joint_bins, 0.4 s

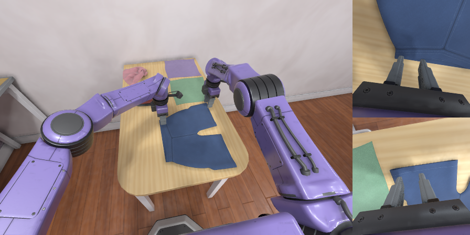R joints 108 0 -10 44 32 -77 -79, 666 -290 863, -1 0 -100, -100 -6 1, 34. L joints 95 -4 67 47 83 92 -68, 594 -28 862, -1 1 -100, -100 -1 1, 34. Torso joints 713. Base. Head -10 50. Camera 127 -14 1425, 63 -11 -77, -18 -98 0

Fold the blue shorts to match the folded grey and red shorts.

115 130 127 104 134 114 135 93 126 125 128 120 129 129 123 92 128 128 128 128 128 128
